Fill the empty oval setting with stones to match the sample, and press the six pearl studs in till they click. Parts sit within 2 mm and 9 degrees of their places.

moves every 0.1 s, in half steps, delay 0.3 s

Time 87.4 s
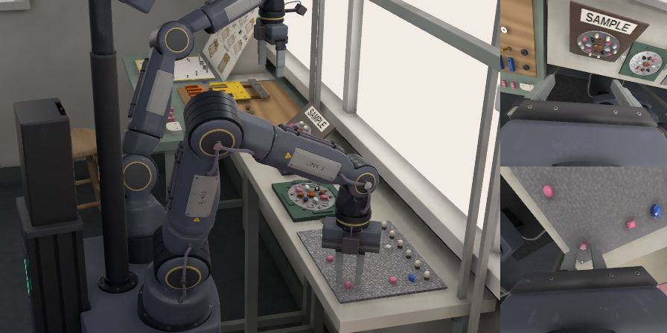C524 R548714579500600500598500482026e481620553 L511655747500600500537500407110e447626708

hold
R498500499500500500474
hold
hold
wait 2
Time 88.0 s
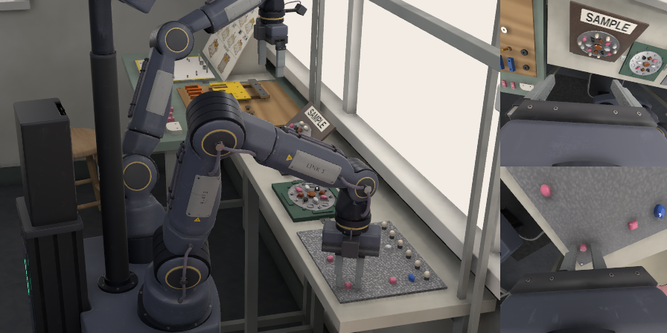C524 R548715579500600500598500482026e481620553 L511655747500600500537500407110e447626708

hold
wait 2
R498478499
R496456502500502500500
R495452520500508500500
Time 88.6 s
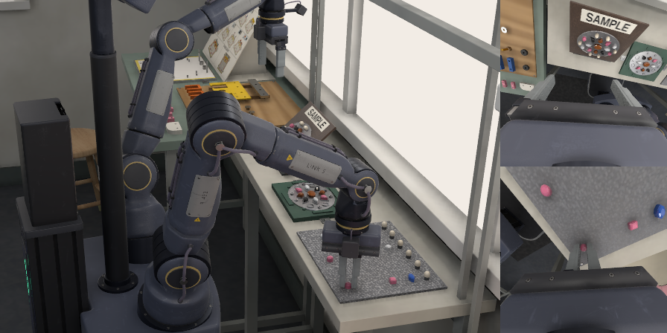C524 R548715579500600500598500482012e481620553 L511655747500600500537500407110e447626708

R492464540500516500500
R488474565500524500500
R485484582502528501500
R482494597502530501500
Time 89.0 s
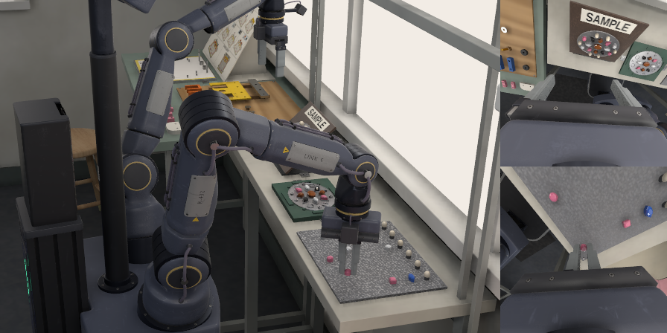C524 R547707583500600500597500476012e478620553 L511655747500600500537500407110e447626708

R481500606501530498500
R481500606501528498500
R481500606500530500500
R482502609502530501500
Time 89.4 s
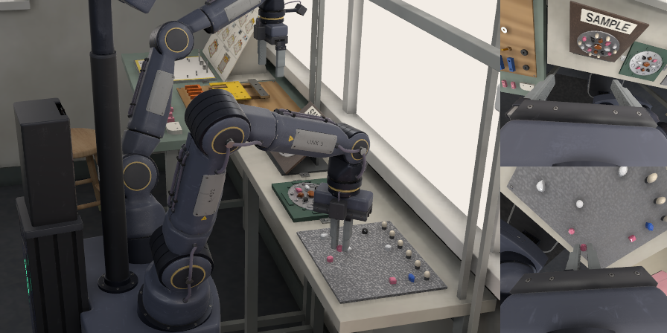C524 R544704602500600500590500457012e484620556 L511655747500600500537500407110e447626708

R480502608502530501500
R480500608501530498500
R480500608501530498500
R480502608503530499500
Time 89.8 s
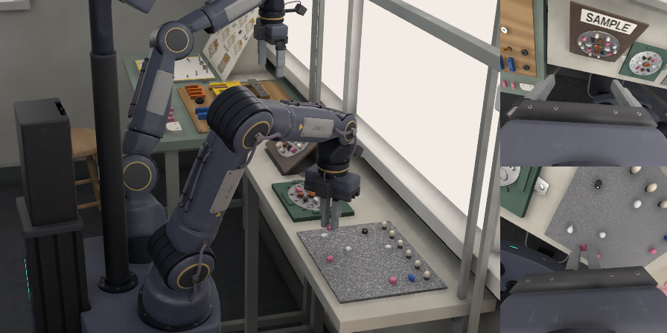C524 R541704622500600500581500441012e491621562 L511655747500600500537500407110e447626708

R483504604502530501500
R483506595500530500500
R483512588500528500500
R486520569501524498500
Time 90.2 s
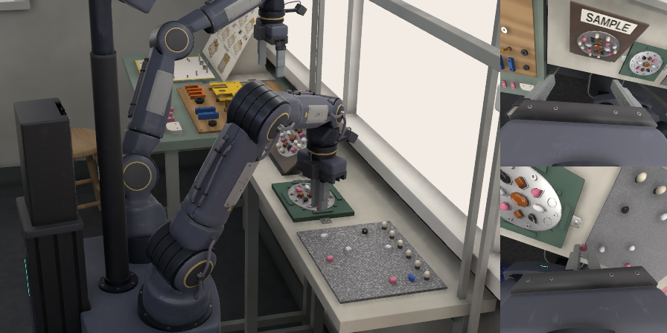C524 R537704645500600500566500425012e499623576 L511655747500600500537500407110e447626708

R491526549503520499500
R495526523
R499524506
R498516499
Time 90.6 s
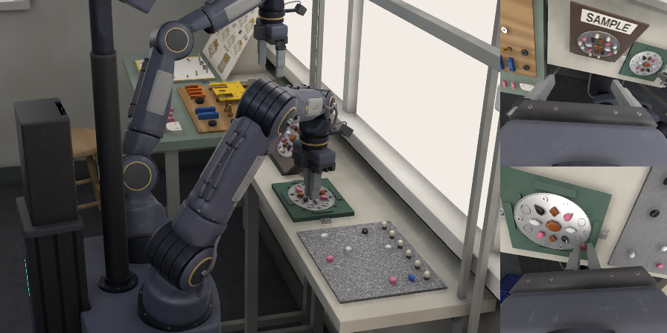C524 R534708663500600500549500413012e504626593 L511655747500600500537500407110e447626708

hold
hold
hold
R499504497
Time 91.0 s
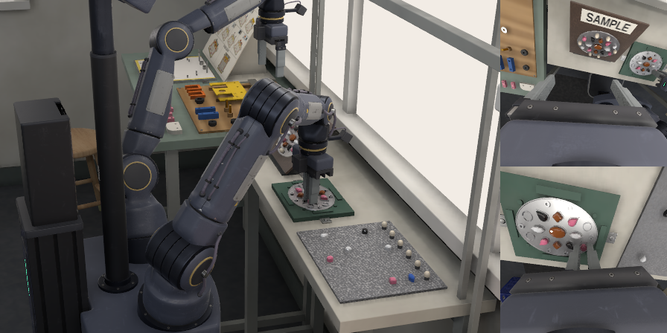C524 R534711664500600500548500412012e505627594 L511655747500600500537500407110e447626708

R499508497500502500500
R498512496
R497510498
R499506497
R499504497
hold
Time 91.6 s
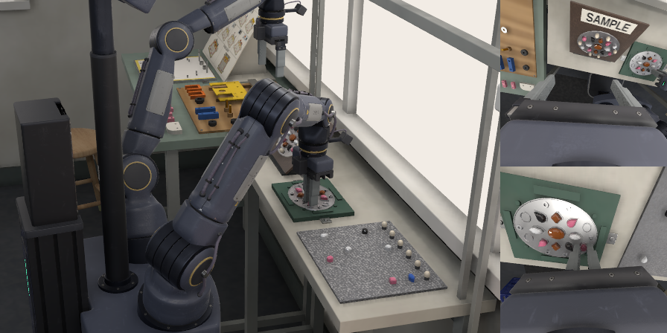C524 R534713664500600500547500412012e505627594 L511655747500600500537500407110e447626708

hold
R497502498500500500510
R497502498500500500505
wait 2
R498488499
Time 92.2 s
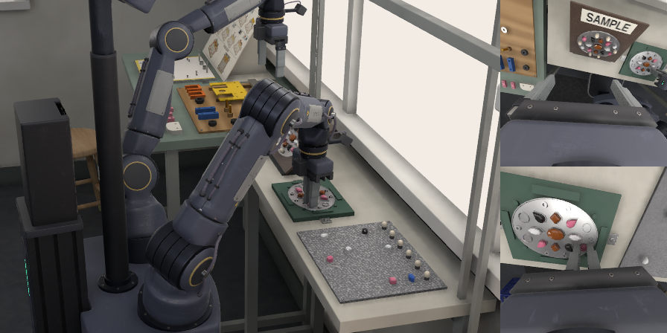C524 R534713664500600500547500412012e505627594 L511655747500600500537500407110e447626708

R498468499
R503458488500502500509
R509464470500506500500
R518476445500512500500
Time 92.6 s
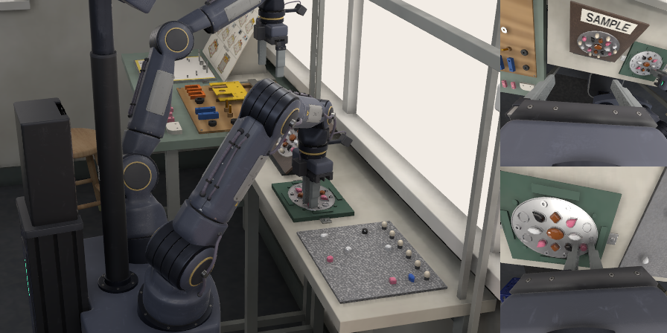C524 R534713664500600500547500412017e505627594 L511655747500600500537500407110e447626708

R524486423500516500500
R531496408500518500500
R534504399498518499500
R535508394498518499500
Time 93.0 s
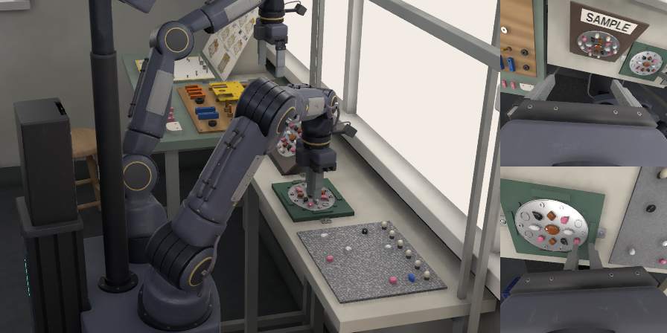C524 R537705656500600500542500409026e502624586 L511655747500600500537500407110e447626708

R535506394500516500500
R533508398500518500500
R530514406500518500500
R525520421500516500500
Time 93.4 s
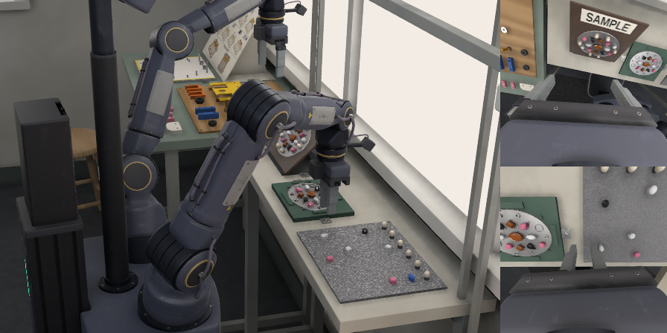C524 R543705638500600500531500405026e499622576 L511655747500600500537500407110e447626708

R519522439500514500500
R511518462498508499500
R504510482498504499500
hold
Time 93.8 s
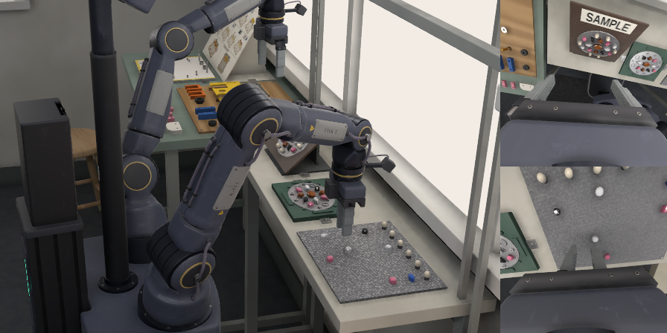C524 R550708619500600501519501402026e495621567 L511655747500600500537500407110e447626708

hold
hold
hold
hold
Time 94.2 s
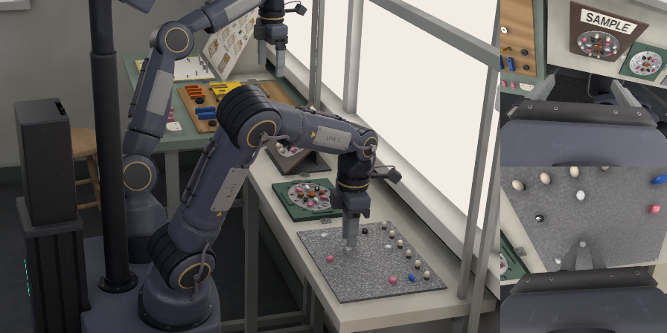C524 R552710614500600500515500401026e495621566 L511655747500600500537500407110e447626708

R499500502
hold
R497502501
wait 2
R497512498
R497522498
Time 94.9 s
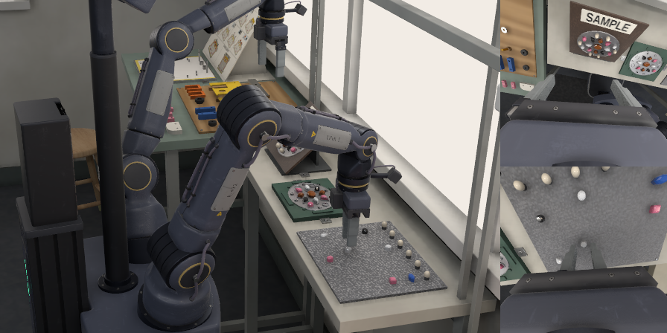C524 R552710614500600500515500401026e495622566 L511655747500600500537500407110e447626708

R497526498
R498520499
R498512499
hold
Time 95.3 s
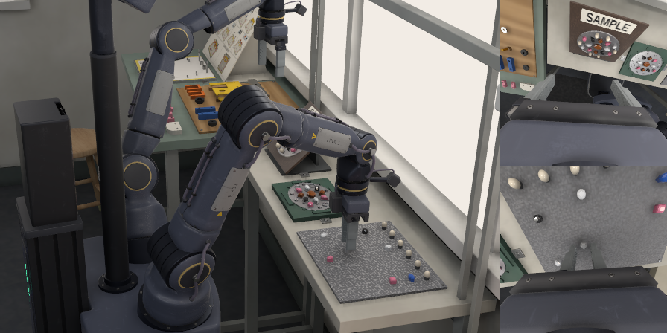C524 R552713614500600500515500401026e496622566 L511655747500600500537500407110e447626708

hold
R498502499500500500474
hold
hold
hold
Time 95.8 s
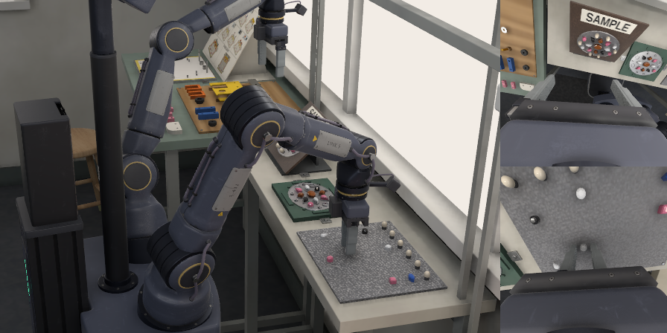C524 R552715614500600500515500401026e497622567 L511655747500600500537500407110e447626708

hold
hold
hold
hold
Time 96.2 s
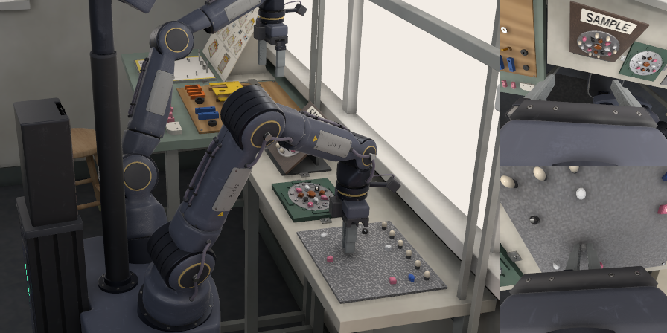C524 R552715614500600500515500401012e497622567 L511655747500600500537500407110e447626708

R498476499
R496454502
R493452519500502500500
R492464540500506500500
R490476566500508500500
R484484587500508500500
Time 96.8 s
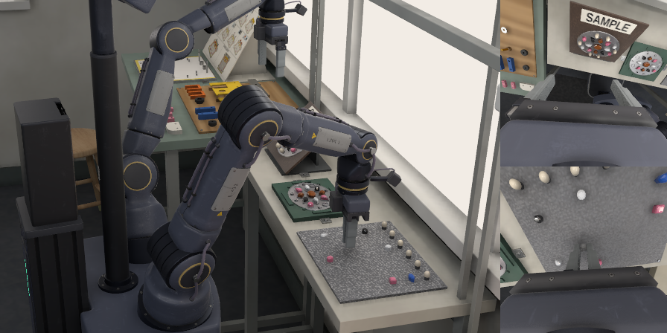C524 R552711614500600500515500401012e495621566 L511655747500600500537500407110e447626708

R482494602500508500500e543516560
R481498606501510498500
R481502606501510498500
R481502606502508501500
